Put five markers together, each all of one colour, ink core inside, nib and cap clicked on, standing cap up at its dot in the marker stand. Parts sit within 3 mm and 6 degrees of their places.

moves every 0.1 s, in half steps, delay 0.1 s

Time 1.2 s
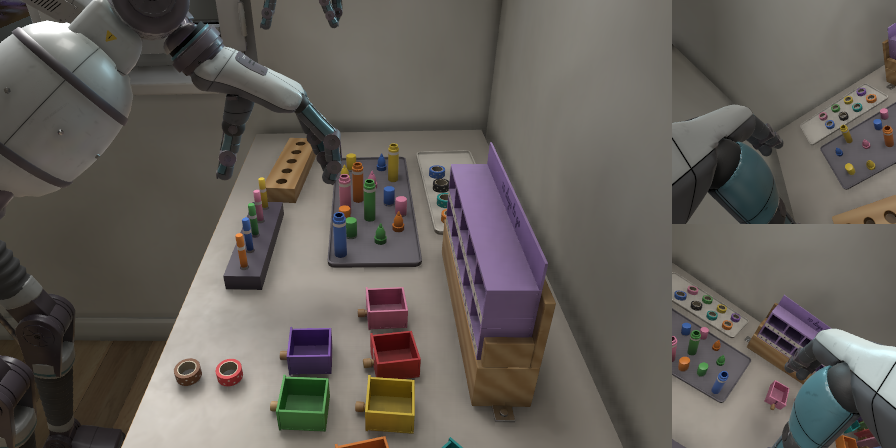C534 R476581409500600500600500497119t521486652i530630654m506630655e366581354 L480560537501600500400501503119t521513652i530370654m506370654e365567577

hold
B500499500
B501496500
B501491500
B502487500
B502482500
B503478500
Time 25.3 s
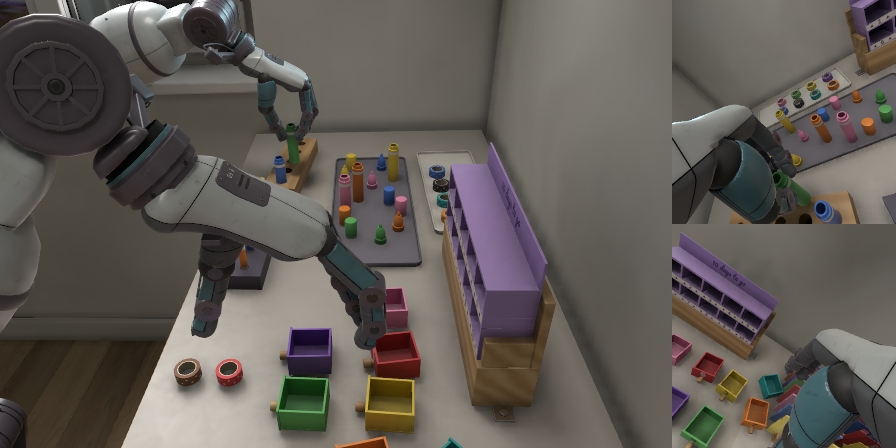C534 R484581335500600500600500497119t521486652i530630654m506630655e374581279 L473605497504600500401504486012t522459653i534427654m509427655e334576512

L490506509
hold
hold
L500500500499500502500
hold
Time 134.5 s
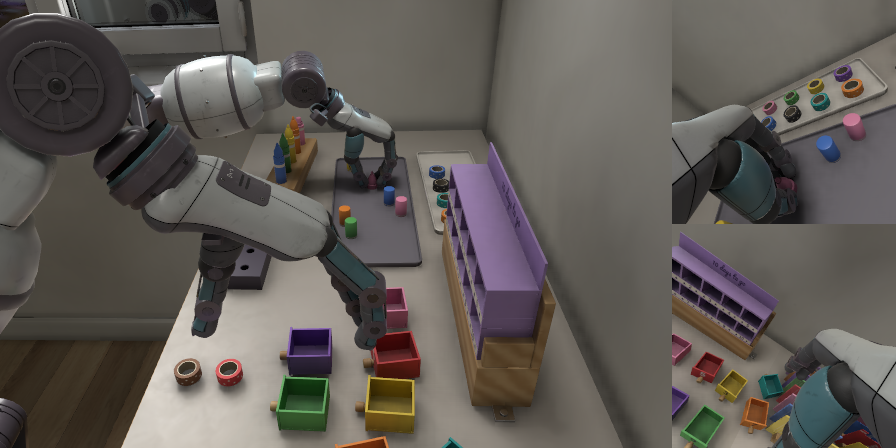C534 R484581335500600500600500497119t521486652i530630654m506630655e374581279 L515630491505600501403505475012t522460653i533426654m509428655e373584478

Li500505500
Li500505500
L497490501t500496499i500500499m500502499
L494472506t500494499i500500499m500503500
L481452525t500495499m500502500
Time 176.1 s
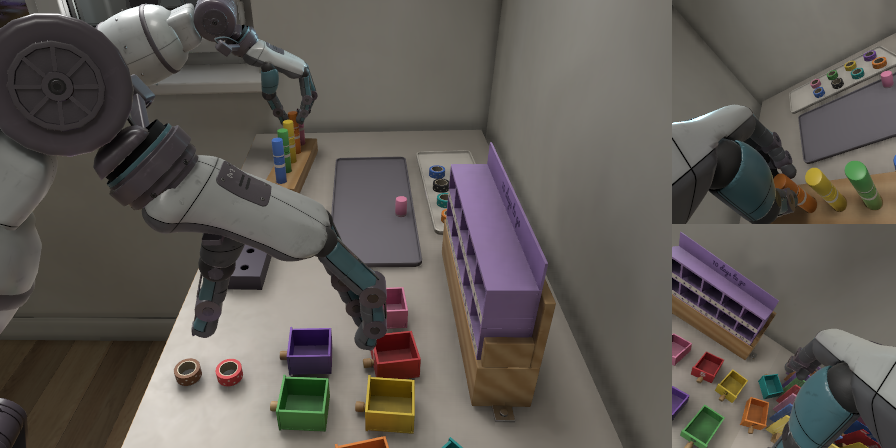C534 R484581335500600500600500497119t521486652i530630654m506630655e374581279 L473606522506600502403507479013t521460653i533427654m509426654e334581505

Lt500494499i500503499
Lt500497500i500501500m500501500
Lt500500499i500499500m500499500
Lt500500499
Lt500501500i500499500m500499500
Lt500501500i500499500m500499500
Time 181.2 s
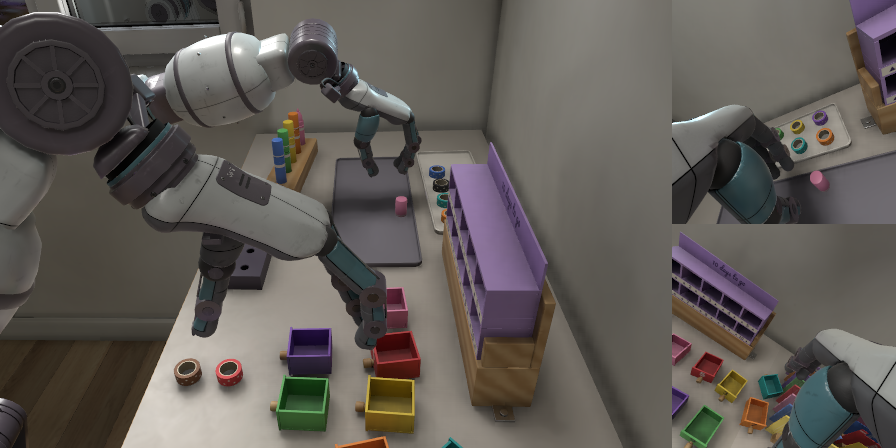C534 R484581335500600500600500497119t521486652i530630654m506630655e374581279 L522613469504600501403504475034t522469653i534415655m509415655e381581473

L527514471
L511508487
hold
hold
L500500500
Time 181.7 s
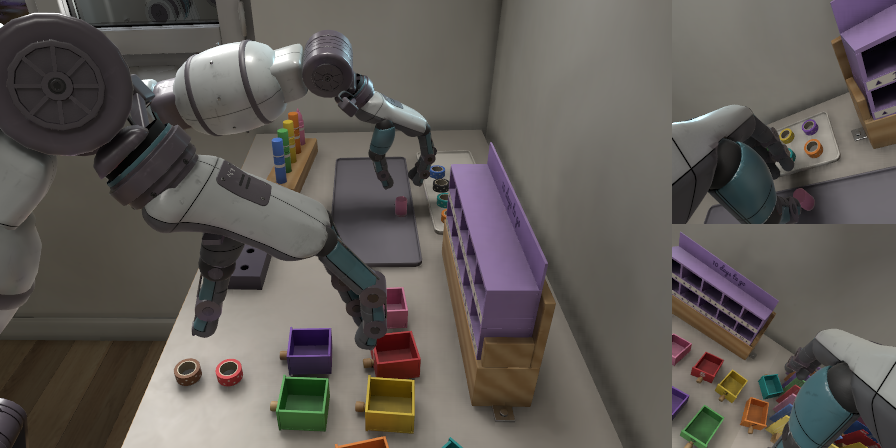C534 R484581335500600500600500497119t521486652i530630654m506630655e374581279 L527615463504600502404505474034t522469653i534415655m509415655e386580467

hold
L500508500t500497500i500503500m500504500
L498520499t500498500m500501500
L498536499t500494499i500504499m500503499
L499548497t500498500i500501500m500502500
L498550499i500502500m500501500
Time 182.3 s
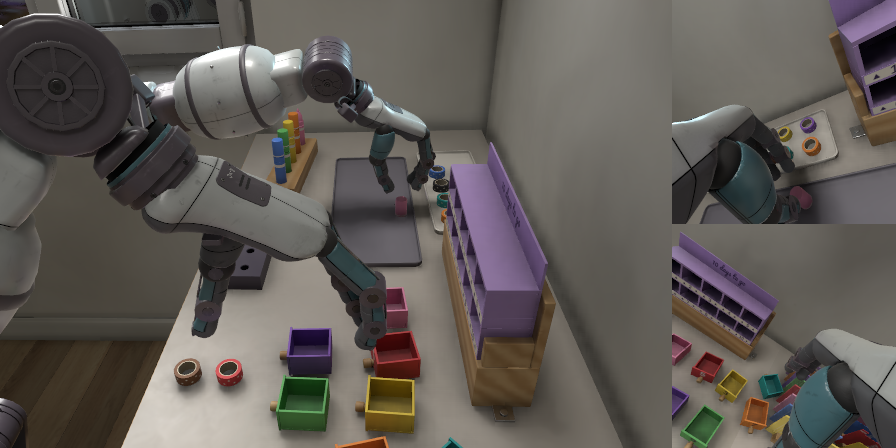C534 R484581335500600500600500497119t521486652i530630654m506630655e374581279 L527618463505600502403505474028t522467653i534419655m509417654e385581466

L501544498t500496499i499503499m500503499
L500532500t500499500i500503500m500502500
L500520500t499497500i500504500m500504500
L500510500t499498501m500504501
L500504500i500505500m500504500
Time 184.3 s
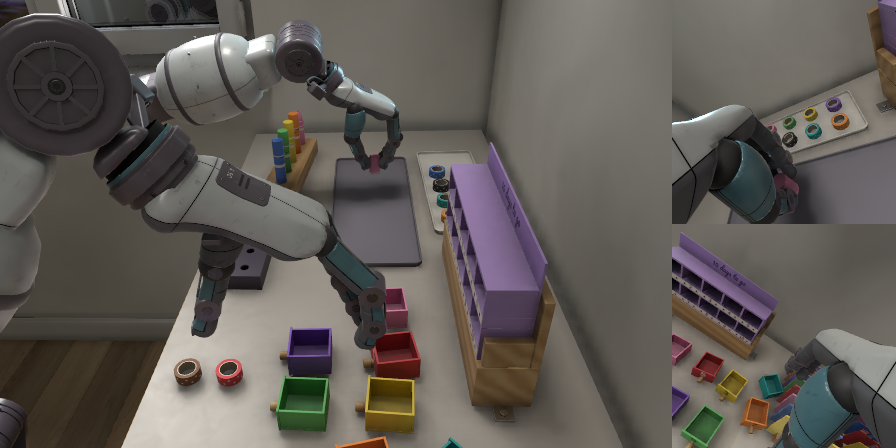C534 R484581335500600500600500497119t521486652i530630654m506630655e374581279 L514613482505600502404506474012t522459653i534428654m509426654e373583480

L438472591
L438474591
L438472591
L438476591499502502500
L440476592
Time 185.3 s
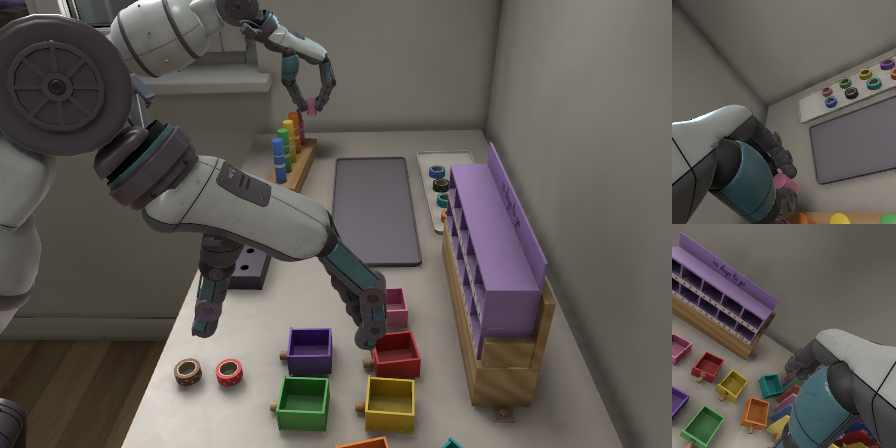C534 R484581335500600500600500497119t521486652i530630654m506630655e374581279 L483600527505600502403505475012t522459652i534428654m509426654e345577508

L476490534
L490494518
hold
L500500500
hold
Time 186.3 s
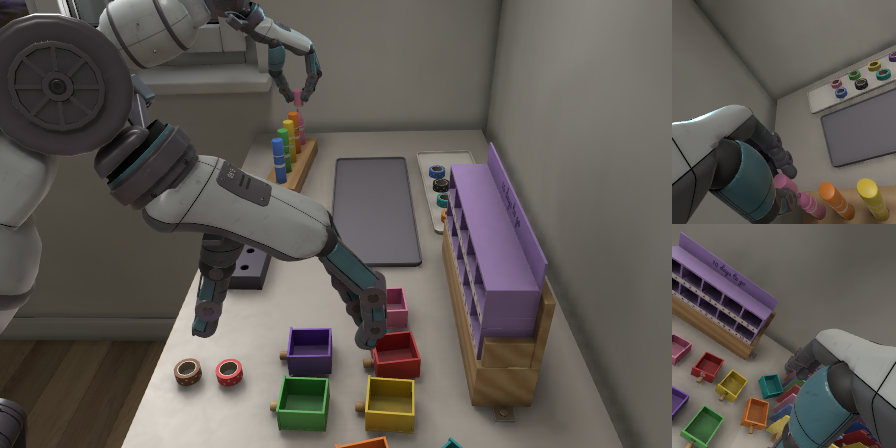C534 R484581335500600500600500497119t521486652i530630654m506630655e374581279 L476599534505600502403506475012t521459653i534428654m509426654e339575511

L497528497503500497500
L500532500
L500530500
L500522500
hold
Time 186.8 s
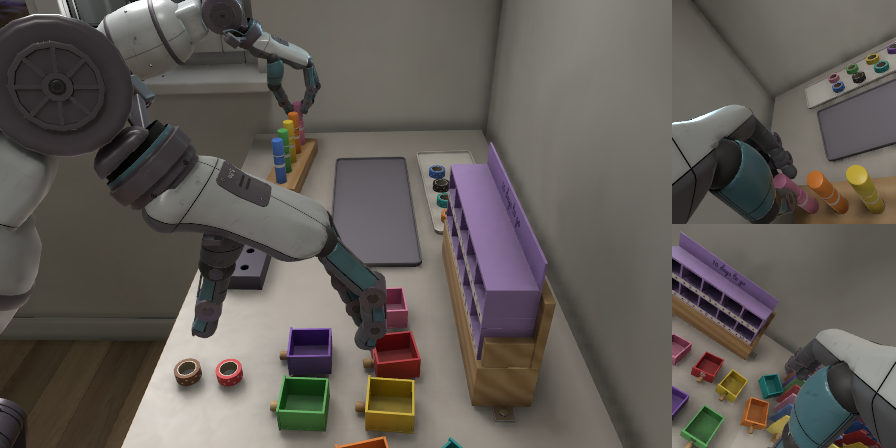C534 R484581335500600500600500497119t521486652i530630654m506630655e374581279 L475605533507600504403508475012t521459653i534428654m509426654e336578509

L498504499
hold
hold
hold
Lt500495499i499502500m500503499
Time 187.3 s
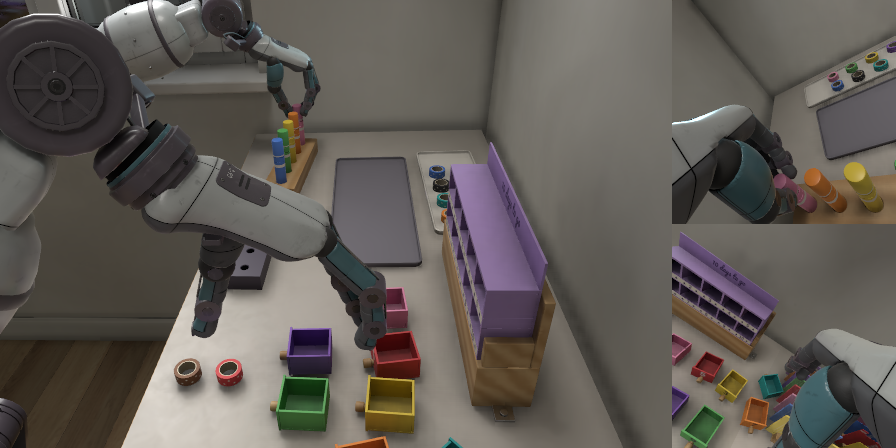C534 R484581335500600500600500497119t521486652i530630654m506630655e374581279 L475606533507600504403508475012t521459653i534428654m509426654e336578509

Lt500501500i500501500m500501500
Li500499500m500499500
hold
Lt500500499i500498500m500499500
Lt500501500m500499500
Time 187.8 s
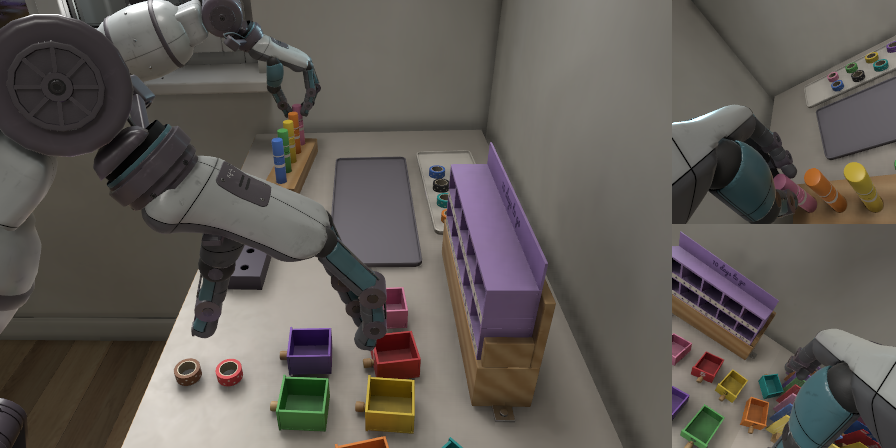C534 R484581335500600500600500497119t521486652i530630654m506630655e374581279 L475606533507600504403508475015t521461653i534427655m509425655e336578509

Lt500505500i500494500m500495500
Li500492499m500494499
Lt501502500i500495500m500496500
Lm500499500
L500490500
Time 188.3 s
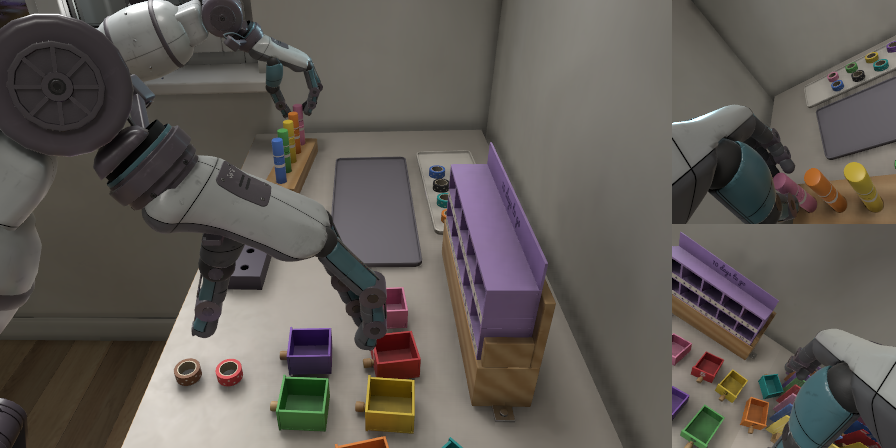C534 R484581335500600500600500497119t521486652i530630654m506630655e374581279 L475606533507600504403508475026t521465653i534419654m509419654e336578509

L500468500
L500458500t500496500i500504500m500503500
L500466500t500495500i500506500m500504500
L499484502t500495500i500506500m500505500
Lt500496500i500506500m500505500
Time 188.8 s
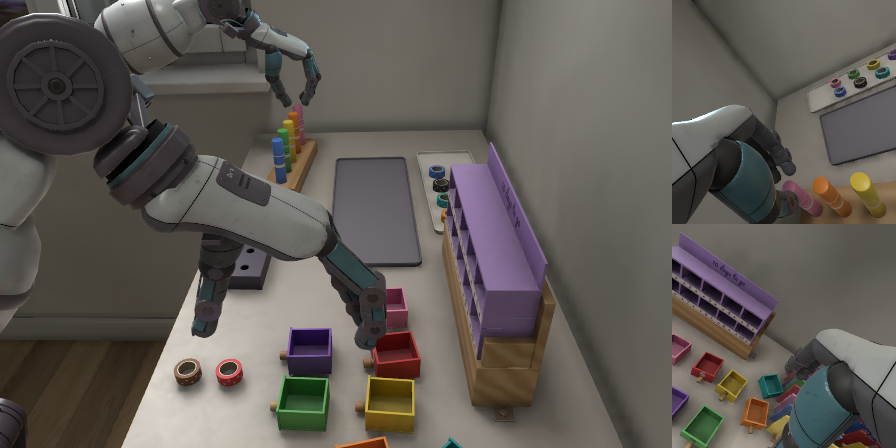C534 R484581335500600500600500497119t521486652i530630654m506630655e374581279 L475600533507600504403508475017t522461653i534424655m509422654e336577510

Lt500496500i500506500m500505500
Lt500496500i500506500m500505500
Lt500496500i500506500m500505500
Lt500496500i500505500m500505500
L500504500t500496500m500505500
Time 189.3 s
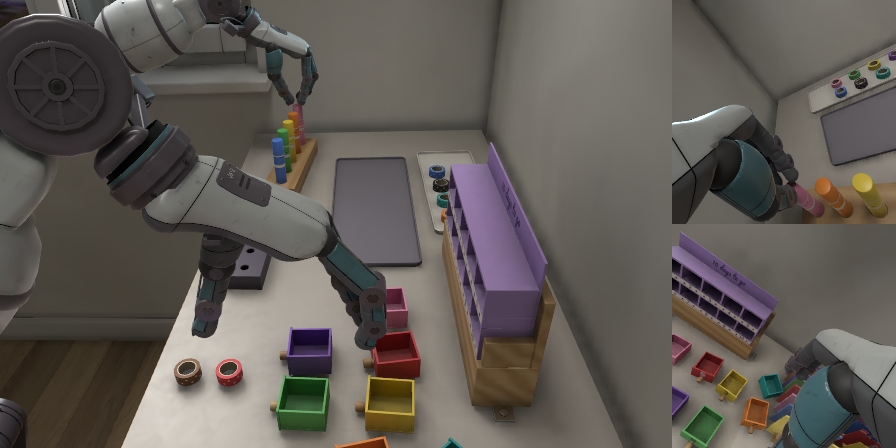C534 R484581335500600500600500497119t521486652i530630654m506630655e374581279 L475599534507600504403508475003t522455653i534433655m509430654e337576511

L500510500t499496500m500505500
L500516500t499495500m500503500
L500522500t500497499i499502499m500501499
L498530499t501490497i498505498m500504498
L498538499t502482493i498509496m499508496
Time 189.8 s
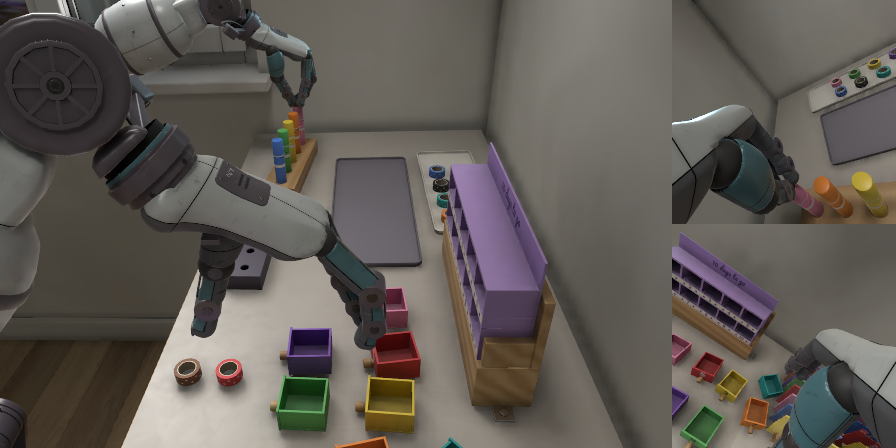C534 R484581334500600500600500497119t521486652i530630654m506630655e374581279 L475601534508600504403508475000t521450653i534436655m509436653e336577510

L500540500t503478491i498510495m499510496
Li497513496
L502538501
Lm499508497
hold
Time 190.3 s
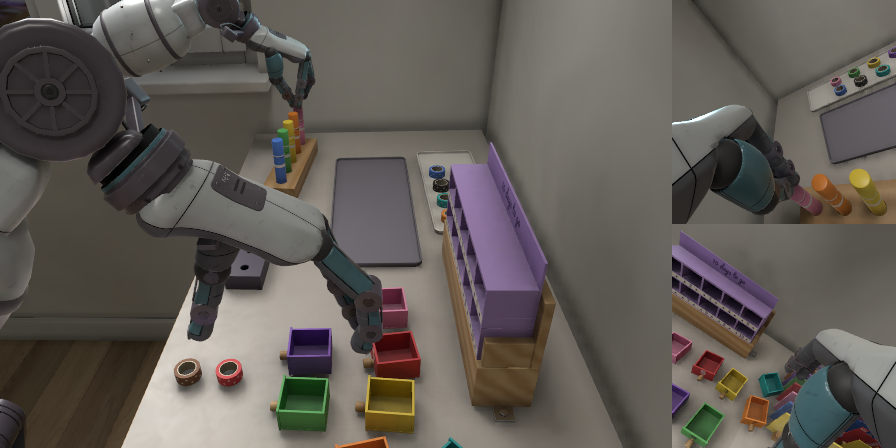C534 R484581334500600500600500497119t521486652i530630654m506630655e374581279 L475601533508600505404509475000t521447652i534439654m509438652e336577510

L502534501t503481493
L502512501t502491496i500499500m500500499
L502488501t501496499i500496501m500499501
L501476503t501506501i500491500m500492502
L497466501t501510501i500494499m500489502
L480460502t500513501i501489500m500487501
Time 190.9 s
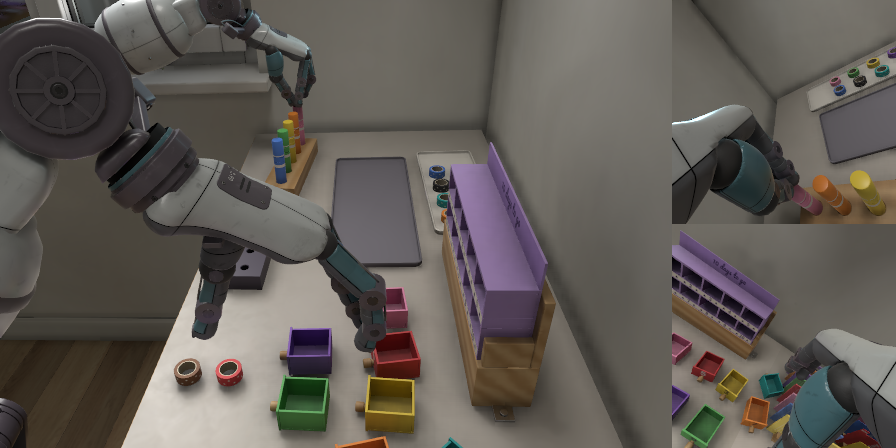C534 R485581335500600500600500497119t521486652i530630654m506630655e374582279 L475600534507600504403507475000t521449652i534436655m509435653e336576511

L464456501t500513500i500485500m500488500
L449452506t500512500i500484500m500489500
L442454508t500511500i500486500m500489500
L440456509t500510500i500490500m500491500
L443460506i500494500
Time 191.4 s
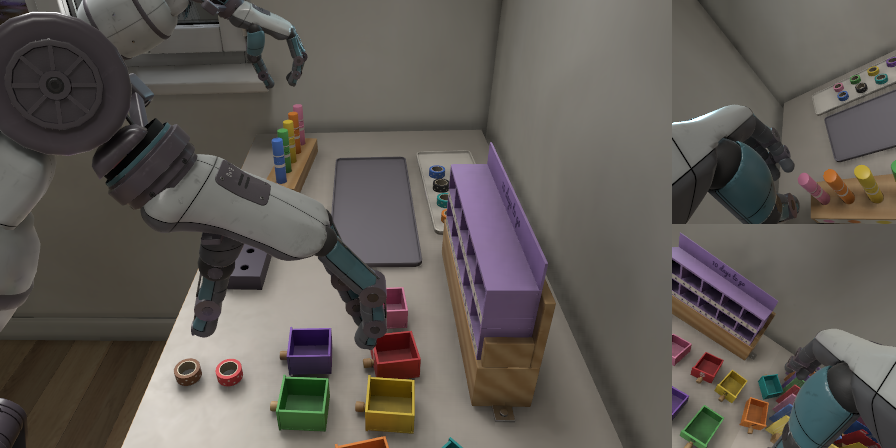C534 R484581335500600500600500497119t521486652i530630654m506630655e374581279 L466588535508600504403508475032t521468653i534416654m509415654e329574514

L452466505
L463472504
L476482502
L484488503
L494496500
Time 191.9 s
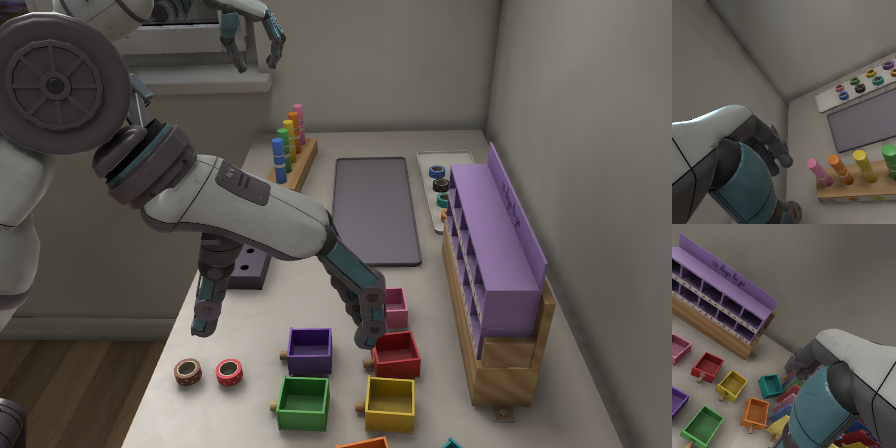C534 R484581335500600500600500497119t521486652i530630654m506630655e374581279 L455580536508600504403508475044t521474653i534410654m509410654e321572517

hold
L500500500
hold
hold
hold
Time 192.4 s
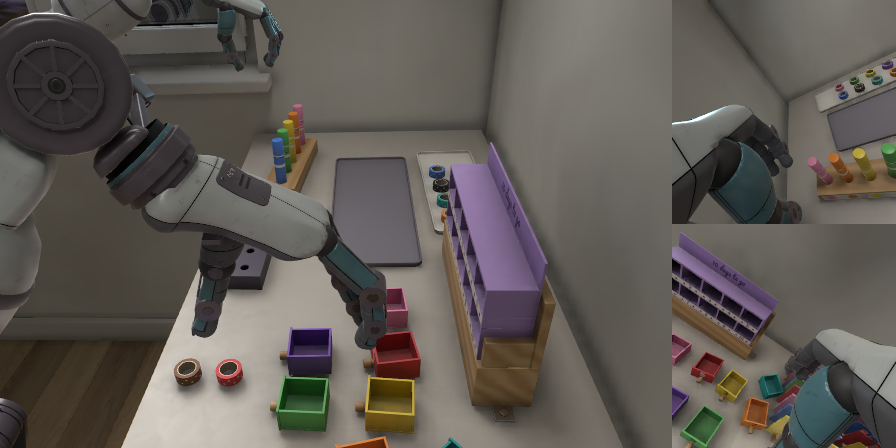C534 R484581335500600500600500497119t521486652i530630654m506630655e374581279 L454579536507600504403508475044t521474653i534410654m509410654e321572517

hold
hold
hold
hold
hold
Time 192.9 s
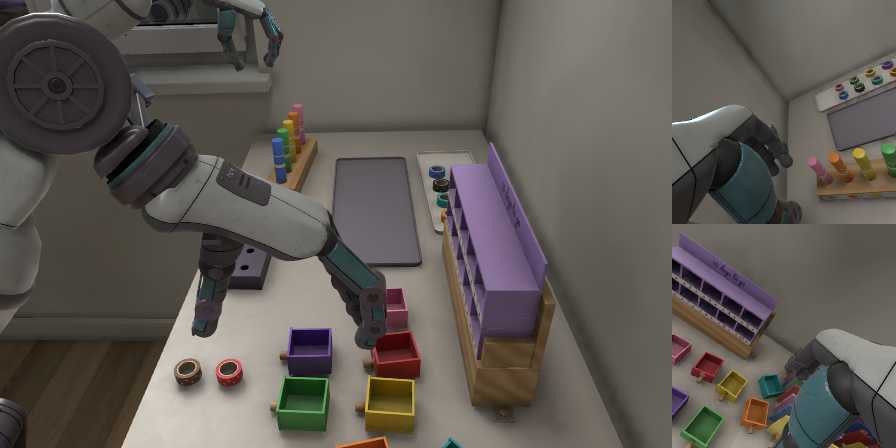C534 R484581335500600500600500497119t521486652i530630654m506630655e374581279 L454579536507600504403508475044t521474653i534410654m509410654e321572517

done
